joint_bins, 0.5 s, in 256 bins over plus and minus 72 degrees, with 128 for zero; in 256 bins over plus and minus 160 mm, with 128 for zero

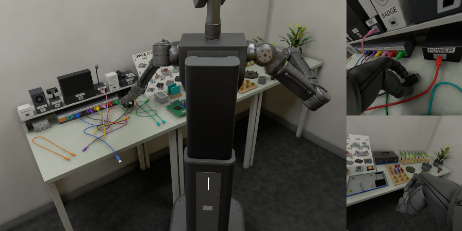R joints -15 50 20 127 66 -67 34, 423 -301 262, 4 50 -87, 100 -9 0, 8, tips 15 25 91, 15 55 92, 5 36 62, -8 34 56, -18 33 50. L joints 78 5 143 82 5 -20 -83, 431 526 15, 29 -1 -96, -2 -100 0, 31, tips 13 -17 104, 20 -61 105, 5 -61 106, -9 -34 55, -18 -32 50. Torso joints 823. Base. Camera -1088 1 935, 83 13 -54, 12 -99 -5

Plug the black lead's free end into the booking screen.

128 128 128 128 128 128 128 26 128 128 128 128 128 128 128 128 128 128 128 128 128 128 128 127 127 128 125 133 137 131 46 128 121 128 128 134 128 128 135 128 128 128 128 128 128 128 128 128 128 128
